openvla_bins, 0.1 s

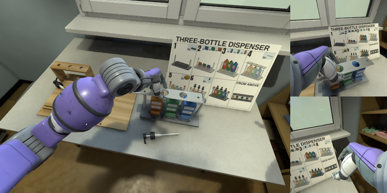R 465 0 406, -42 7 90, 74 -55 39, 31, tips 15 15 124, 15 78 125, 6 43 74, -10 40 66. L 70 -16 488, 51 58 63, -19 79 -58, 22, tips 15 -22 124, 15 -73 125, 6 -45 63, -10 -42 56. Base. Head 3 54. Camera 573, 0 -58 -81

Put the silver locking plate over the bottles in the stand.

128 128 128 128 128 128 80 128 128 128 128 128 128 128 128 128 128 128 128 137 127 132 128 129 128 19 128 128 128 128 128 128 128 128 128 128 128 128 128 128 128 128 128
